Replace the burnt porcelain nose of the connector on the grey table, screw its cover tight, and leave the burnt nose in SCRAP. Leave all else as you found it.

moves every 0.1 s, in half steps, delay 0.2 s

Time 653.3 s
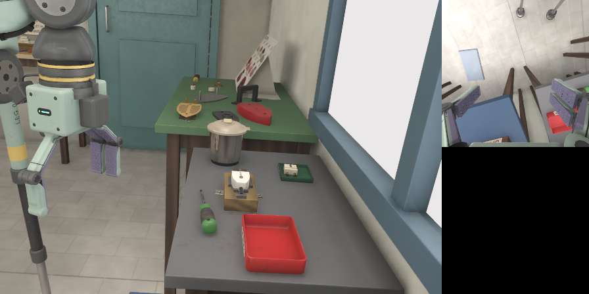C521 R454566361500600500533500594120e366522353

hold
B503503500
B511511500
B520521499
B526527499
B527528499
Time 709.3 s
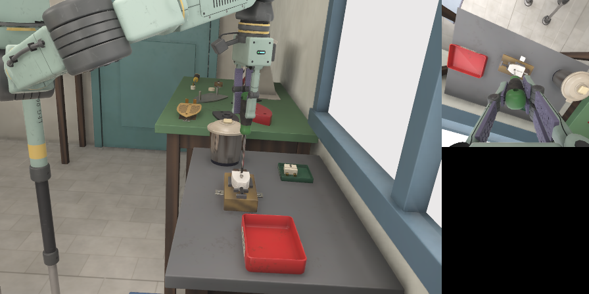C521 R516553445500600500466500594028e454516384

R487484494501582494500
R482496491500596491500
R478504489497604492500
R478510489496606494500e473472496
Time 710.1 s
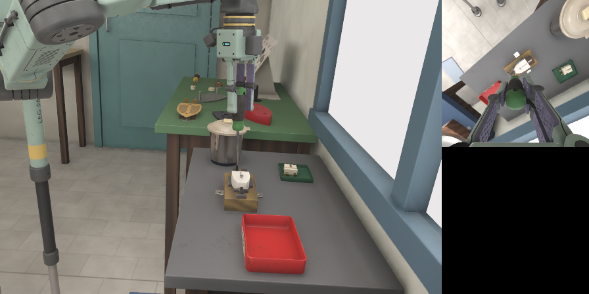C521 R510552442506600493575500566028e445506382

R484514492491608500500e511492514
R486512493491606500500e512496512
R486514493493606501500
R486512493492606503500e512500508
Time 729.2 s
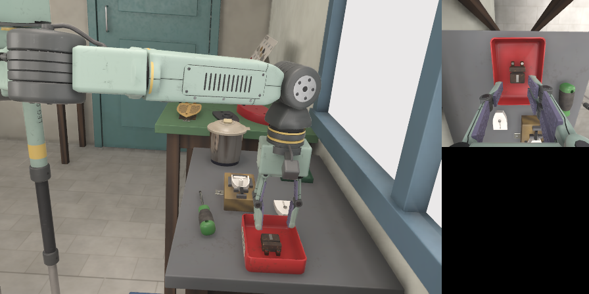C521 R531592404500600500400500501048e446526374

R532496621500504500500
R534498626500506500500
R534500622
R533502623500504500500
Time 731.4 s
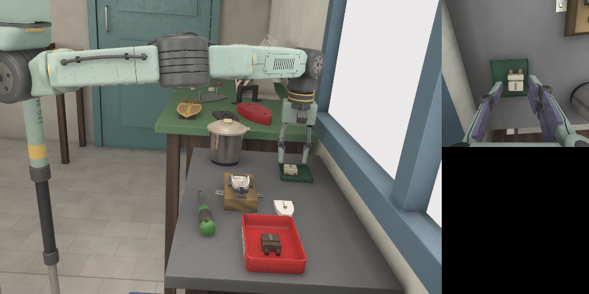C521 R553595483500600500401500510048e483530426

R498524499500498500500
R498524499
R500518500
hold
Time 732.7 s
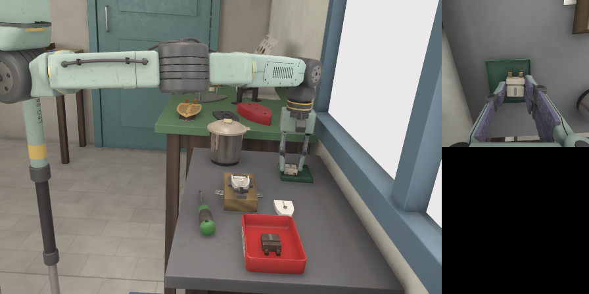C521 R553600483500600500400500509034e483533426

R500502500500500500495
hold
hold
hold
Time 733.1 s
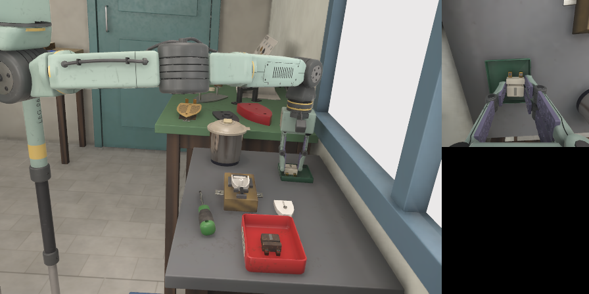C521 R553600483500600500400500509034e483533426

hold
R500488500
R496476498
R487458489
R472450475500498500500
R447450454500496500500
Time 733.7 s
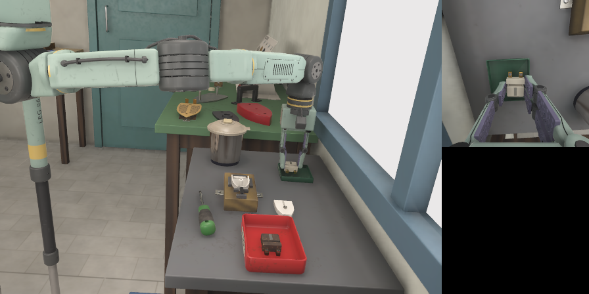C521 R552596483500600500400500509034e483530424

R422456437501494503500
R408464423501492503500
R406470420499492502500
R405480422499492502500
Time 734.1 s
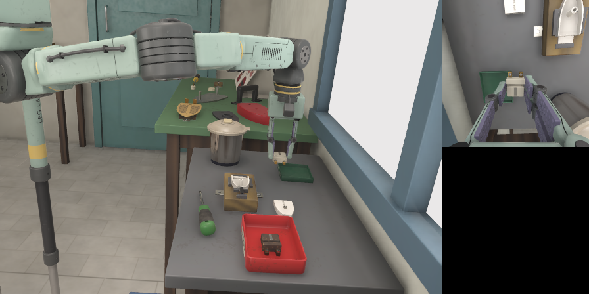C521 R538587471501600500400501505034e474522407

R409488426501492503500e432488413
R426506439501494503500e443502430
R446520455
R471530477499498502500
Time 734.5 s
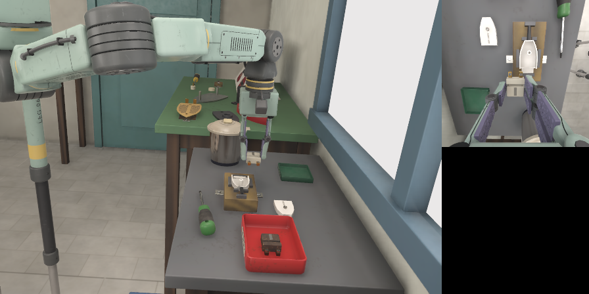C521 R522584458501600500400501501034e463519392

R489530490499498502500
R498518499
hold
R500500500
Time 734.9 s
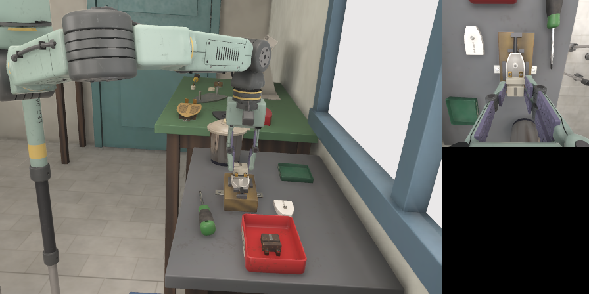C521 R516590454500600500400500499034e458521385

hold
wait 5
R500502500
R500506500
R500508500
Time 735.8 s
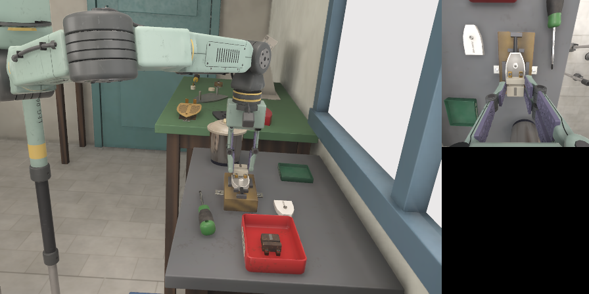C521 R516590454500600500400500499034e458521385

R500508500
R500508500
R500508500
R500508500
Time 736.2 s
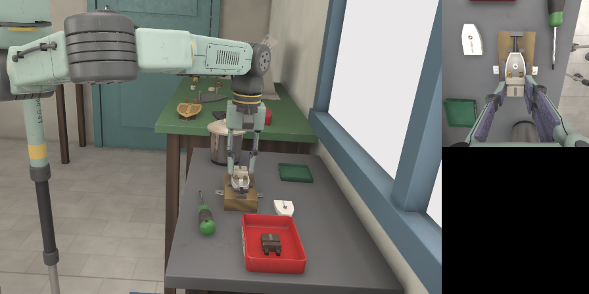C521 R516591453500600500400500499034e458522385

R500508500
hold
hold
R500504500
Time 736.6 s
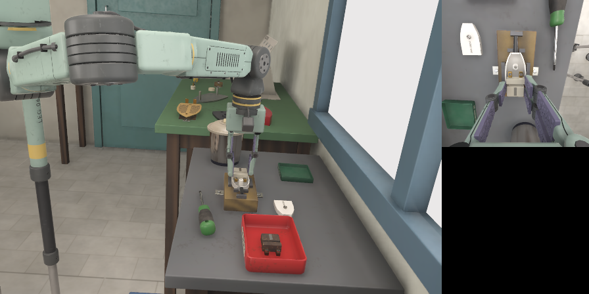C521 R516592453500600500400500499034e458522385

R501502498
R502502501
R501504503
R498504504
hold
R499500497
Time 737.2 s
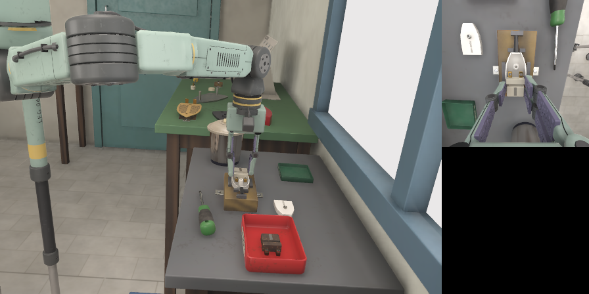C521 R517593454500600500400500499034e458522385

hold
hold
hold
hold
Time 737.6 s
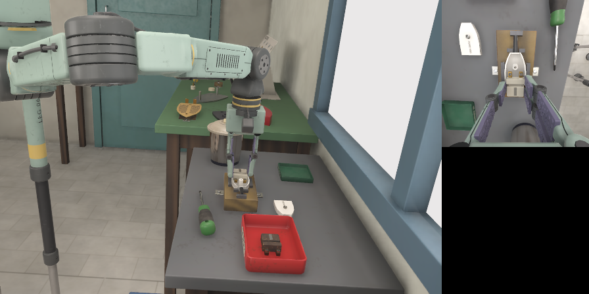C521 R516593453500600500400500499034e458523385

R500502500500500500519
hold
hold
hold
hold
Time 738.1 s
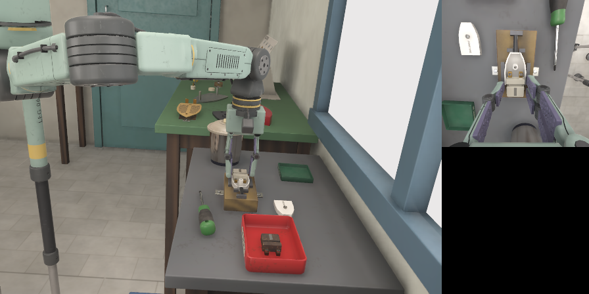C521 R516593453500600500400500499046e458523385

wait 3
R500488500
R503476499
R512466493
R525470481
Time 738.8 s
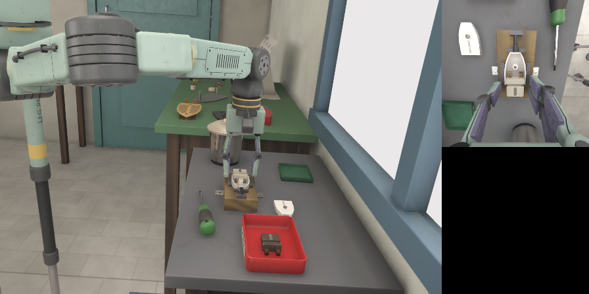C521 R516591453500600500400500499053e458521385

R549478464
R570490448
R586506435
R587520432
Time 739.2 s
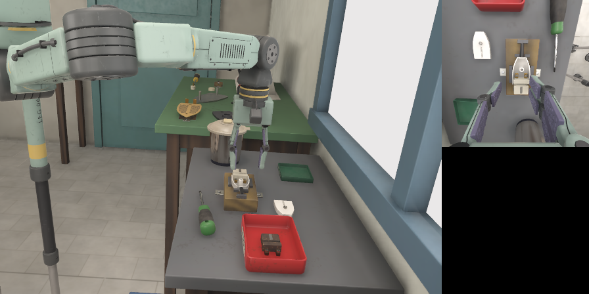C521 R523586448500600500400500499053e459521386

R568538449
R546548465
R524546483
R511536492
